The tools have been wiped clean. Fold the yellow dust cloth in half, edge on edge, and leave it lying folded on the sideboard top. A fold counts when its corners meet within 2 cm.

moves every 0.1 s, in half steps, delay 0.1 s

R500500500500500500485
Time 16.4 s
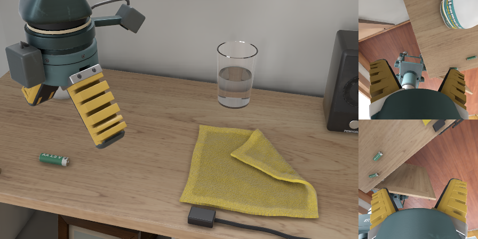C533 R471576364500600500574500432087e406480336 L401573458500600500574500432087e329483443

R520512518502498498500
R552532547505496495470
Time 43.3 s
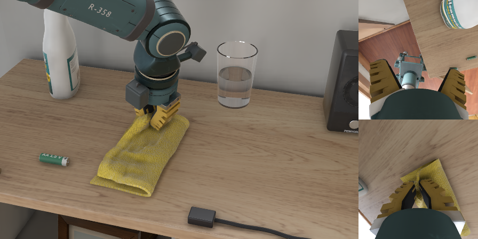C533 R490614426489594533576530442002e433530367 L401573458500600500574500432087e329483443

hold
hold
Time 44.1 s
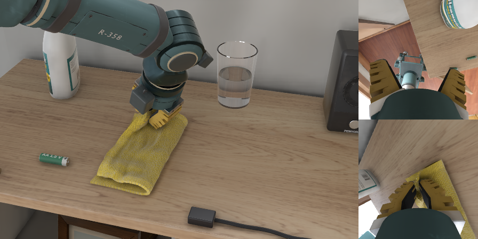C533 R489614428479587544572545447002e435537364 L401573458500600500574500432087e329483443

R493508507505500507500
hold
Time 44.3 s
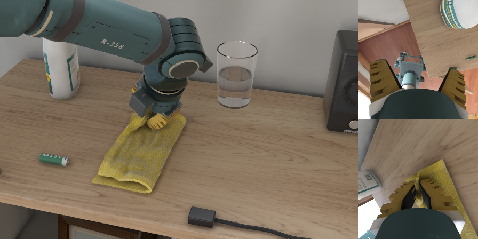C533 R488616429475585547570549448002e436540365 L401573458500600500574500432087e329483443

hold
hold
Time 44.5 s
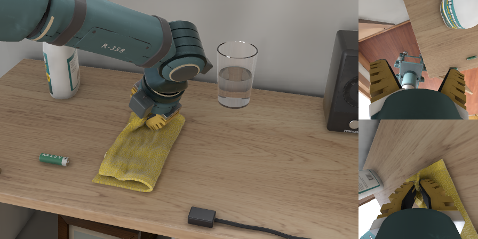C533 R488616429474584547569550448004e436540365 L401573458500600500574500432087e329483443

hold
R500504500500500500497
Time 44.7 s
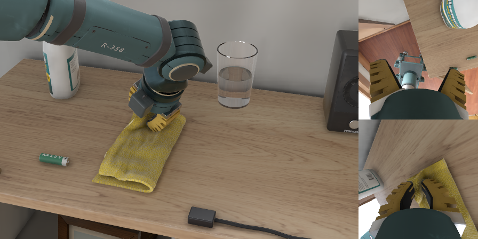C533 R488615429474584547569550448014e436540364 L401573458500600500574500432087e329483443

R500502500500500500497
hold
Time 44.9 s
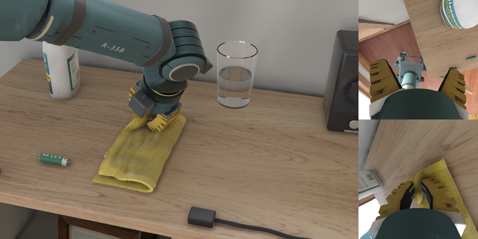C533 R488616429474584547569550448014e436540364 L401573458500600500574500432087e329483443

hold
hold
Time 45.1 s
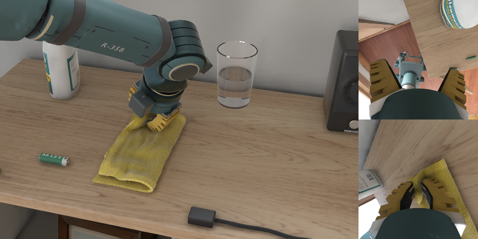C533 R488616429474584547570550448014e436540364 L401573458500600500574500432087e329483443

hold
R498502502500500500511
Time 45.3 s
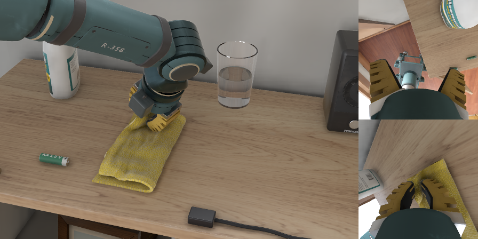C533 R488616429474584547570550448013e436540364 L401573458500600500574500432087e329483443

R497500505
R491498508500500500523
